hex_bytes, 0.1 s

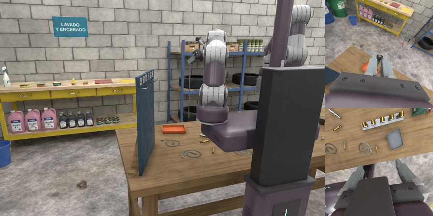R 603 240 1233, 0 100 0, 97 0 25, 94. L 190 90 1466, -55 53 65, 76 1 64, 15. Base. Camera 608, 0 27 96, 100 0 0

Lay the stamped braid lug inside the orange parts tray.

80080080080080080000080A7EE810800800800FFF800800800
